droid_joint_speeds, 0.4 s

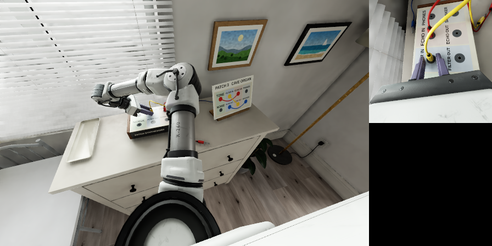R joints 23 113 -109 94 -94 110 -37, 774 32 71, 12 -73 -68, -99 -17 1, 28. Torso joints 674. Base. Head -15 47. Camera 247 -20 506, 66 -17 -73, -25 -97 0

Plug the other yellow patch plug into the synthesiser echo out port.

[-0.08, 0.04, 0.08, -0.11, 0.12, 0.09, 0.10, 0.75, 0.000, 0.000, 0.000, 0.000, 0.00, 0.00]
